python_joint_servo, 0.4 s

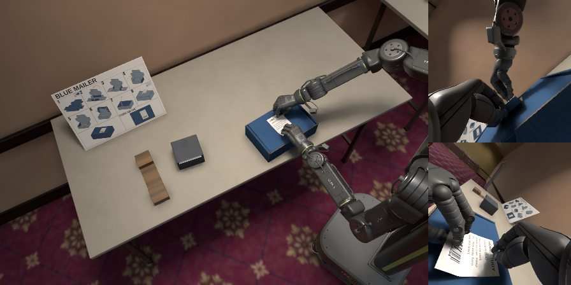R joints 78 14 -114 65 48 -11 47, 634 34 869, 19 20 -96, 69 67 27, 0, tips 12 36 103, 19 42 105, 3 41 105, -10 43 102, -23 44 92. L joints 1 8 -23 94 -48 -8 56, 559 66 864, 73 -22 -65, -62 18 -76, 0, tips 13 -35 104, 17 -45 105, 3 -45 105, -10 -41 102, -23 -42 91. Torso joints 772. Base. Camera 201 771 2112, 39 -32 -87, -74 -67 -9
right.servo_j([1.355, 0.251, -1.985, 1.137, 0.845, -0.187, 0.813])
right.gripper.move(0.000)
right.move_thumb(0.012, 0.036, 0.103)
right.move_index(0.019, 0.042, 0.105)
right.move_middle(0.003, 0.041, 0.105)
right.move_ring(-0.010, 0.043, 0.102)
right.move_little(-0.023, 0.044, 0.092)
left.servo_j([0.017, 0.148, -0.398, 1.636, -0.838, -0.138, 0.980])
left.gripper.move(0.000)
left.move_thumb(0.013, -0.035, 0.104)
left.move_index(0.017, -0.045, 0.105)
left.move_middle(0.003, -0.045, 0.105)
left.move_ring(-0.010, -0.041, 0.102)
left.move_little(-0.023, -0.042, 0.091)
torso.move(0.772)
base.move(0.000, 0.000, 0.000)

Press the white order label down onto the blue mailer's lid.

right.servo_j([1.306, 0.185, -2.002, 1.021, 0.857, -0.140, 0.799])
right.move_thumb(0.012, 0.037, 0.103)
right.move_index(0.018, 0.041, 0.105)
right.move_little(-0.023, 0.045, 0.092)
left.servo_j([0.020, 0.147, -0.396, 1.630, -0.838, -0.135, 0.982])
left.move_thumb(0.014, -0.039, 0.103)
left.move_index(0.017, -0.041, 0.104)
left.move_middle(0.003, -0.043, 0.104)
left.move_ring(-0.010, -0.039, 0.101)
left.move_little(-0.023, -0.043, 0.091)
